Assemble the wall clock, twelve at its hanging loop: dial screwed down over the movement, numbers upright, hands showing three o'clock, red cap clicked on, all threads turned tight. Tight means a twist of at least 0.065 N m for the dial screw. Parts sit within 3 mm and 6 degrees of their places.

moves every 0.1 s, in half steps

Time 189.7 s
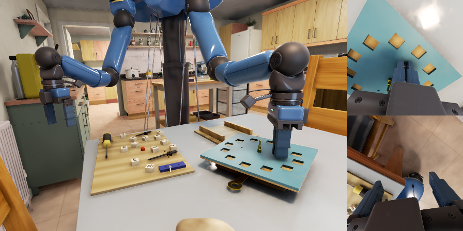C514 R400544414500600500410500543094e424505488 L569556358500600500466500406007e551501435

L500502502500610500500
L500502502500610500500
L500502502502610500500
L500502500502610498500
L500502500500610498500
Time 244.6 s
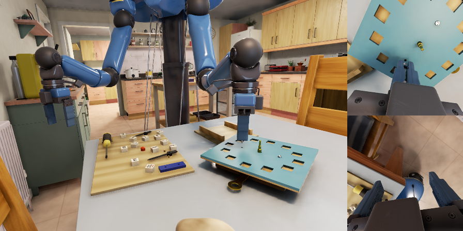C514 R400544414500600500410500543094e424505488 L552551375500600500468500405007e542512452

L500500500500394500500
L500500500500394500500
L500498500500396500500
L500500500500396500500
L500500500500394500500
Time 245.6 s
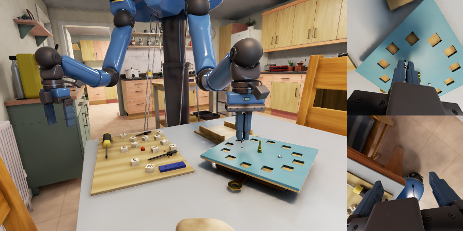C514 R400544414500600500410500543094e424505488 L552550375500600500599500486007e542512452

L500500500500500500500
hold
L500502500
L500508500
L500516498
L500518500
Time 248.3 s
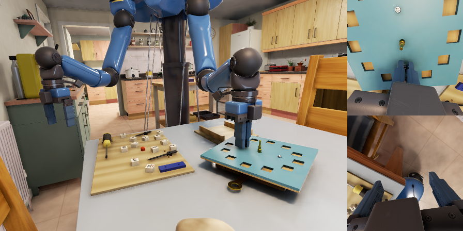C514 R400544415500600500410500543094e424505488 L552556375500600500412500452007e542513453

L500502500500612500500
L500502500500612500500
L500502500500610500500
L500502500500610500500
L500502500500612500500
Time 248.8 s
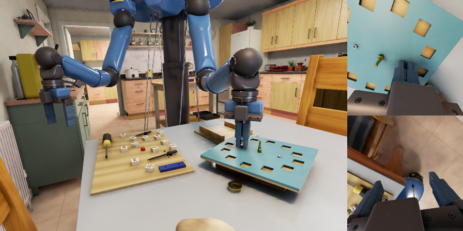C514 R400544415500600500410500543094e424505488 L552556375500600500420500559007e542513453

L500502500500612500500
L500502500500612500500
L500502500500610500500
L500502500500610500500
L500502500500612500500
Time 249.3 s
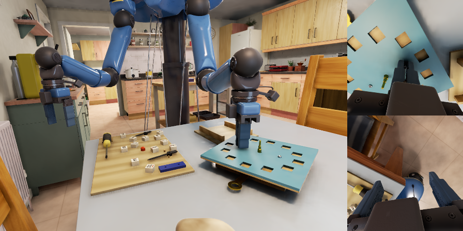C514 R400544415500600500410500543094e424505488 L552556375500600500510500599007e542513453

L500502500500612500500
L500502500500610500500
L500502500498610500500
L500502500498604500500
L500502500500566500500
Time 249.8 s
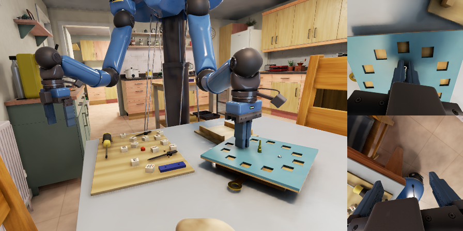C514 R400544415500600500410500543094e424505488 L552556375500600500590500544007e542513453

L500502500500524500500
hold
hold
L500502500500500500510
L500502500500500500507
hold
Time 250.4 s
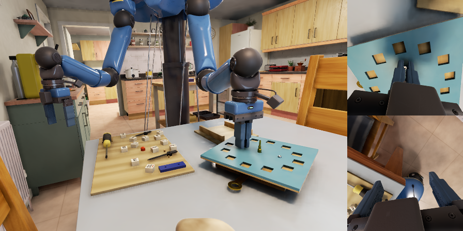C514 R400544415500600500410500543094e424505488 L552557375500600500594500534007e542513453

hold
hold
hold
L500498500500476500500
L500498500500432500500
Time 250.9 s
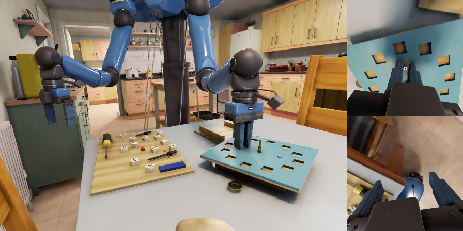C514 R400544414500600500410500543094e424505488 L552557375500600500591500541014e542513453

L500498500500400500500
L500500500500390500500
L500500500500390500500
L500500502500390500500
L500498502500390500500
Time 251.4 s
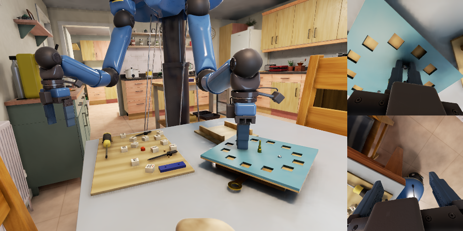C514 R400544414500600500410500543094e424505488 L552557375500600500515500599014e542513453

L500498500500390500500
L500500500500390500500
L500500500500390500500
L500500500500390502500
L500500500500390502500
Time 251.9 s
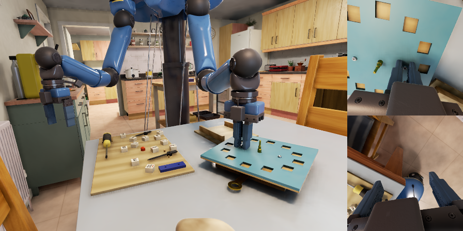C514 R400544414500600500410500543094e424505488 L552557375500600500422500563014e542513453

L500498500500390500500
L500498500500390500500
L500500502500388500500
L500500502500388500500
L500500500500390500500
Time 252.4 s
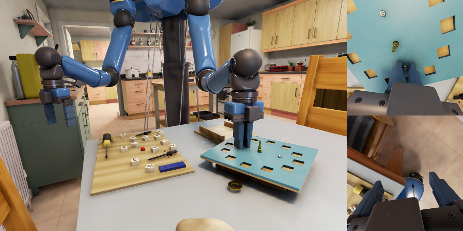C514 R400544414500600500410500543094e424505488 L552557375500600500407500464014e542513453

L500500500500390502500
L500498500500390502500
L500498500500390500500
L500500500500390500500
L500500500500390500500
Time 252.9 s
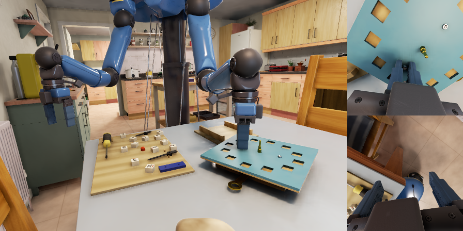C514 R400544414500600500410500543094e424505488 L552557375500600500474500404014e542513453

L500500502500390500500
L500498502500390500500
L500498500500390500500
L500500500500390500500
L500500500500390500500
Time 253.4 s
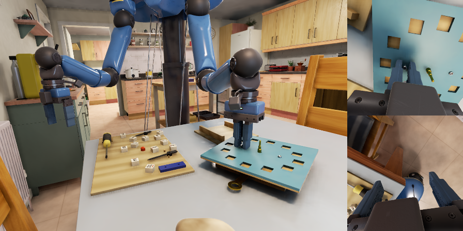C514 R400544414500600500410500543094e424505488 L552557375500600500577500436014e542513453

L500500500500390500500
L500498500500414500500
L500498500500458500500
hold
hold
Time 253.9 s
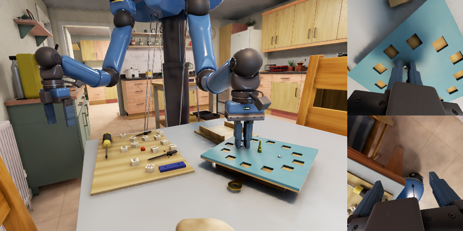C514 R400544414500600500410500543094e424505488 L552557375500600500600500491014e542513453

L500500502500500500486
hold
hold
hold
hold
hold
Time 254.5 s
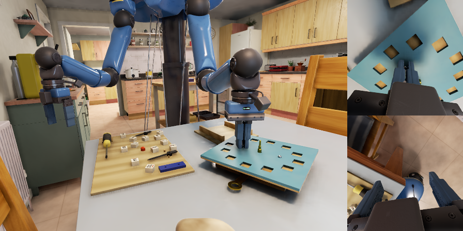C514 R400544414500600500410500543094e424505488 L552557375500600500600500491007e542513453

L500500500500526500500
L500500500500570500500
L500500500500600500500
L500500500500608500500
L500500500500610500500
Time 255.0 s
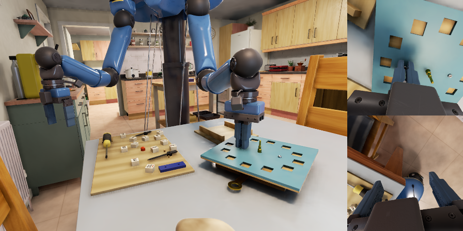C514 R400544414500600500410500543094e424505488 L552557375500600500566500425007e542513453

L498500500500610500500
L498500500500610500500
L498500500500612500500
L498500500500612502500
L498500500500610502500
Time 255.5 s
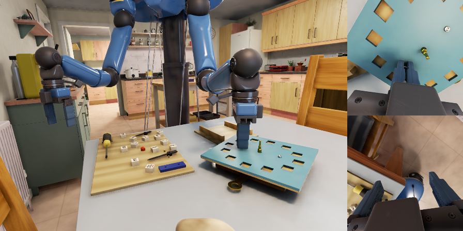C514 R400544414500600500410500543094e424505488 L552557375500600500468500405007e542513453

L498500500500610500500
L498500500500610500500
L498500500500610500500
L498500502500610500500
L498500502500610500500
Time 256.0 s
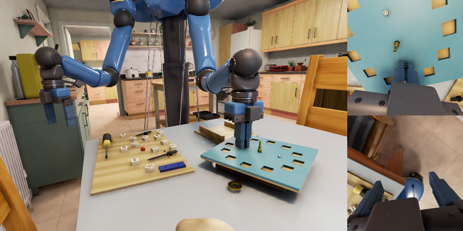C514 R400544414500600500410500543094e424505488 L552557375500600499402500479007e542513453

L498500502500612500500
L500500502500612500500
L500500502502610500500
L500500502502610500500
L498500500500610500500
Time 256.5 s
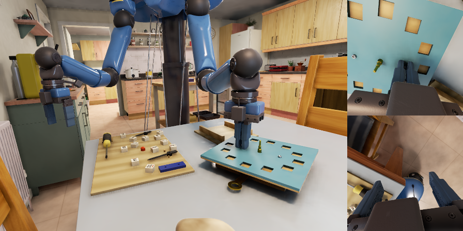C514 R400544414500600500410500543094e424505488 L552557375500600500426500567007e542513453

L500500500500610500500
L500500500500610500500
L500500500500610500500
L500500500500610500500
L500500500500610500500
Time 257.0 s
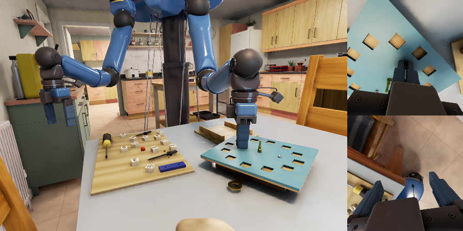C514 R400544414500600500410500543094e424505488 L552557375500600500520500598007e542513453

L500500500498610500500
L500500500498612500500
L500500500500612500500
L500500500500586500500
L500500500500540500500
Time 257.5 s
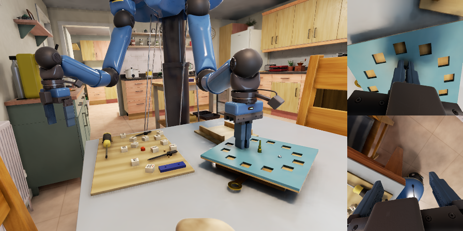C514 R400544414500600500410500543094e424505488 L552557375500600500594500535007e542513453

L500500500500510500500
hold
hold
L500500500500500500510
L500500500500500500507
hold
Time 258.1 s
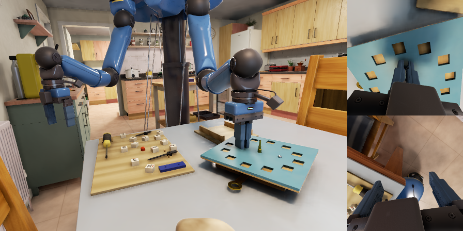C514 R400544414500600500410500543094e424505488 L552557375500600500594500534007e542513453

hold
hold
hold
L500500500500474500500
L500500500500430500500
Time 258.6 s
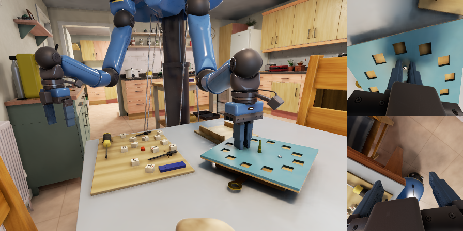C514 R400544414500600500410500543094e424505488 L552557375500600500591500541014e542513453

L500498500500400500500
L500498500500392500500
L500500500500390500500
L500500502500390500500
L500500502500390500500
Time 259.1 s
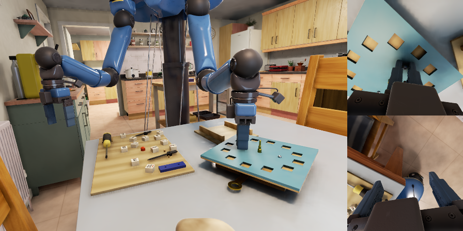C514 R400544414500600500410500543094e424505488 L552557375500600500515500599014e542513453

L500498500500390500500
L500498500500390500500
L500498500500390500500
L500500500500388500500
L500500500500388500500
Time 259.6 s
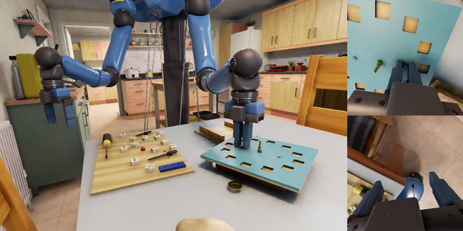C514 R400544414500600500410500543094e424505488 L552557375500600500422500563014e542513453

L500500502500390500500
L500500502500390500500
L500500500500390502500
L500498500500390502500
L500498500500390500500
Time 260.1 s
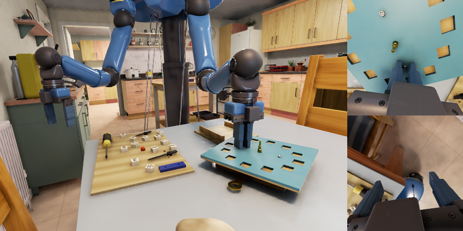C514 R400544414500600500410500543094e424505488 L552557375500600500406500465014e542513453

L500500500500390500500
L500500500500390500500
L500498500500390500500
L500498500500390500500
L500500500500390500500
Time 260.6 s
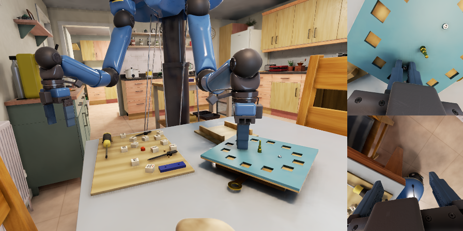C514 R400544414500600500410500543094e424505488 L552557375500600500473500404014e542513453

L500500502500388500500
L500498502500388500500
L500500500500390500500
L500500500500390500500
L500500500500390500500
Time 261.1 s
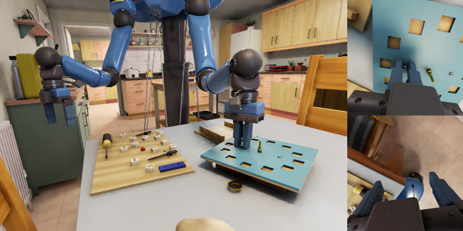C514 R400544414500600500410500543094e424505488 L552557375500600500577500436014e542513453

L500498500500390500500
L500498500500414500500
L500500500500458500500
hold
hold
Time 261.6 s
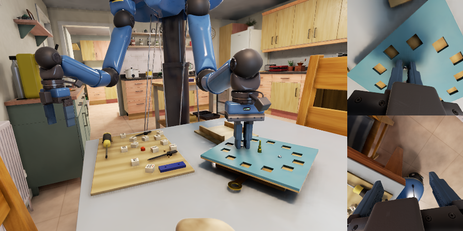C514 R400544414500600500410500543094e424505488 L552557375500600500600500491014e542513453

L500498500500502500486
hold
hold
hold
hold
hold
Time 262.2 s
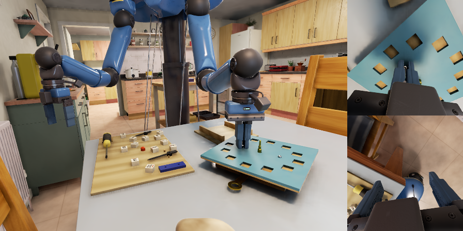C514 R400544414500600500410500543094e424505488 L552557375500600500600500491007e542513453

L500500502498524500500
L500500502498568500500
L500500502500600500500
L500500502500610500500
L500500502500610500500
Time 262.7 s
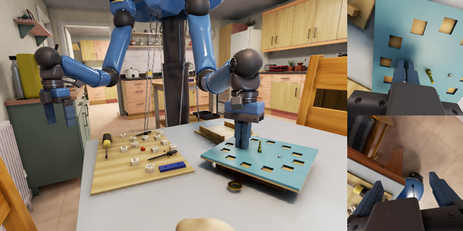C514 R400544414500600500410500543094e424505488 L552557375500600500566500425007e542513453

L500500502500610500500
L500500502500610500500
L500500502500610498500
L500500500500610498500
L500500500500612500500
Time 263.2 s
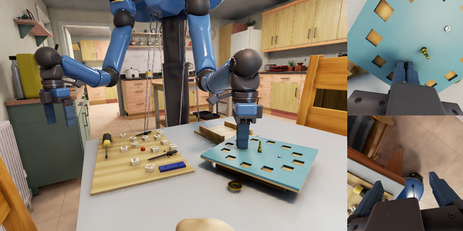C514 R400544414500600500410500543094e424505488 L552557375500600500479500402007e542513453

L500500500500610500500
L500500500500610500500
L500500500500610500500
L500500500500610500500
L500500500500610500500
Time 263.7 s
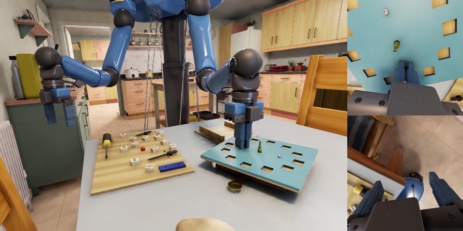C514 R400544414500600500410500543094e424505488 L552557375500600500402500479007e542513453

L500500500500612500500
L500500500500612500500
L500500500500610500500
L500500500500610500500
L500500500498610500500
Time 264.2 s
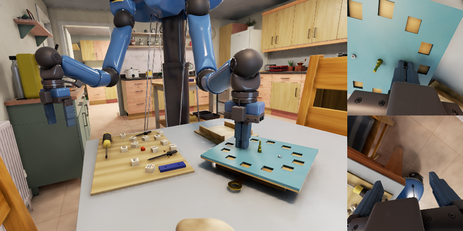C514 R400544414500600500410500543094e424505488 L552557375500600500426500567007e542513453

L500500500498610500500
L500500500500610500500
L498500500500610500500
L498500500500612500500
L498500500500612500500
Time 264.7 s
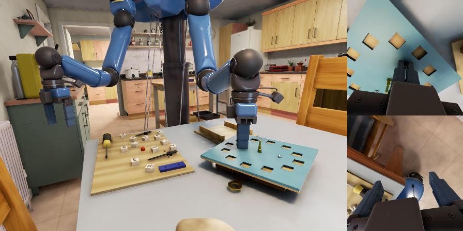C514 R400544414500600500410500543094e424505488 L552557375500600500531500595007e542513453

L500500502500610500500
L500500502498610500500
L500500502500610500500
L498500500500586500500
L498500500500542500500
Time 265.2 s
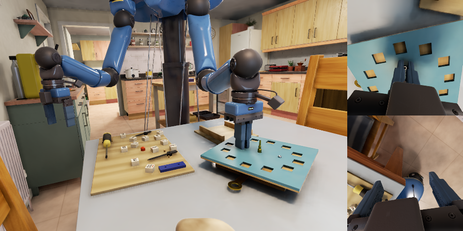C514 R400544414500600500410500543094e424505488 L552557375500600500594500535007e542513453

hold
hold
L500500502500498500510
L500500502500500500507
hold
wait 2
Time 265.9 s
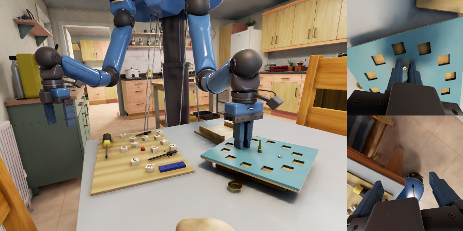C514 R400544414500600500410500543094e424505488 L552557375500600500594500533014e542513453

hold
L500500500500492500500
L500500500500452500500
L500500500500412500500
L500500500500394500500
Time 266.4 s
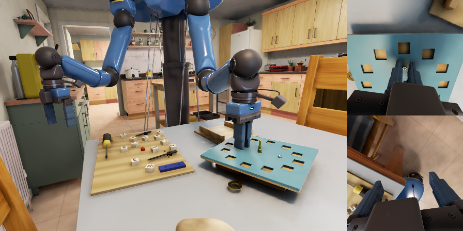C514 R400544415500600500410500543094e424505488 L552557375500600500577500563014e542513453

L500500500500390500500
L500500500500390500500
L500500500500390500500
L500500500500388500500
L500500500500388500500
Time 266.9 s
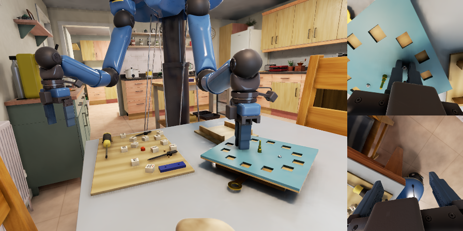C514 R400544414500600500410500543094e424505488 L552557375500600500484500599014e542513453

L500500500500390500500
L500500500500390500500
L500500500500390500500
L500500500500390500500
L500500500500390500500
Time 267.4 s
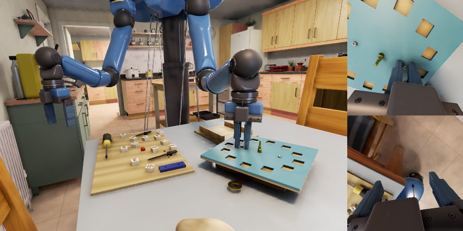C514 R400544414500600500410500543094e424505488 L552557375500600500407500536014e542513453

L500500500500390500500
L500500500500388500500
L500500500500388500500
L500500500500390500500
L500500500500390500500
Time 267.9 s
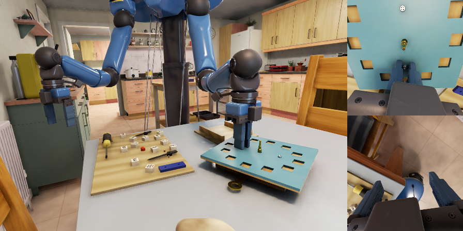C514 R400544414500600500410500543094e424505488 L552557375500600500422500438014e542513453

L500500500500390500500
L500500500500390500500
L502500500500388500500
L502500500500388500500
L500500500500390500500
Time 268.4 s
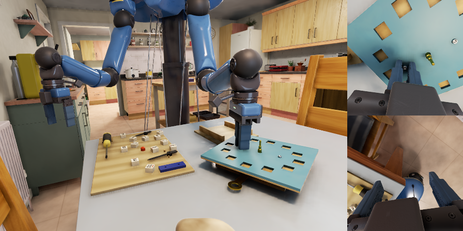C514 R400544414500600500410500543094e424505488 L552557375500600500515500401014e542513453

L500500502500390500500
L500500502500390500500
L500500500500390500500
L500500500500390500500
L500500500500396500500
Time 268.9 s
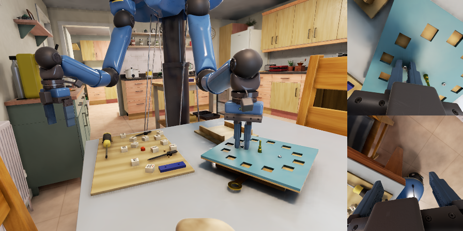C514 R400544414500600500410500543094e424505488 L552557375500600500593500463014e542513453

L500500500500434500500
hold
hold
L500500502500500500486
hold
hold
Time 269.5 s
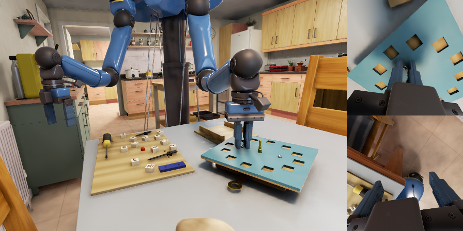C514 R400544414500600500410500543094e424505488 L552557375500600500600500491014e542513453

hold
hold
hold
L500500500500508500500
L500500500500546500500
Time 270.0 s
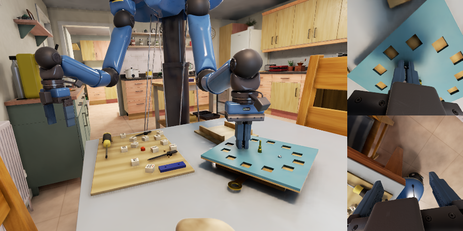C514 R400544414500600500410500543094e424505488 L552557375500600500599500489007e542513453

L500500500500588500500
L500500500500606500500
L500500500500610500500
L498500500500610500500
L498500500500610500500
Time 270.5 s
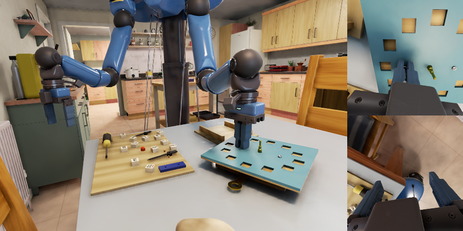C514 R400544414500600500410500543094e424505488 L552557375500600500549500413007e542513453

L498500500500612500500
L498500500500612500500
L498500502500612500500
L498500502500610500500
L498500502500610500500
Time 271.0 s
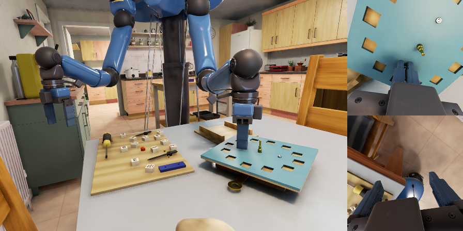C514 R400544414500600500410500543094e424505488 L552557375500600500459500409007e542513453

L498500502500610500500
L498500502500610500500
L498500502500612500500
L500500502500612500500
L500500502500610500500
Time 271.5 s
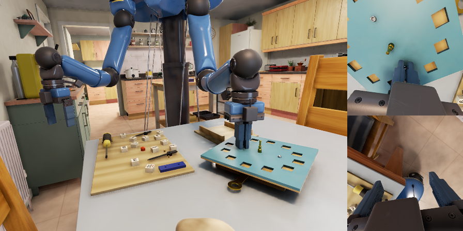C514 R400544414500600500410500543094e424505488 L552557375500600500400500501007e542513453

L500500502500610500500
L500500502500610500500
L500500502500610500500
L500500502500610500500
L500500502500612500500
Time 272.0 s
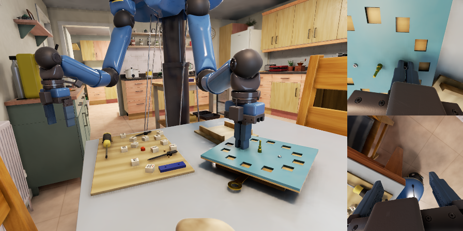C514 R400544414500600500410500543094e424505488 L552557375499600500450500586007e542513453

L500500502500612498500
L500500502500610498500
L500500500500610500500
L500500500500610500500
L500500500500610500500
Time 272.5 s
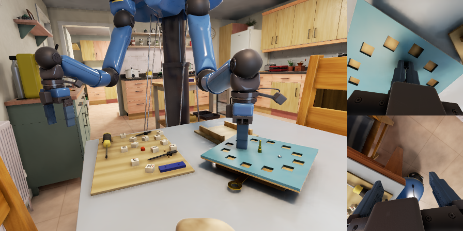C514 R400544414500600500410500543094e424505488 L552557375500600500550500587007e542513453

L500500500500612500500
L500500500500604500500
L500500500500564500500
hold
hold
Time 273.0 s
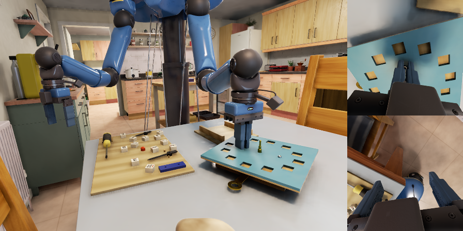C514 R400544414500600500410500543094e424505488 L552557375500600500594500534007e542513453

hold
L500500500500500500510
L500500500500500500507
hold
hold
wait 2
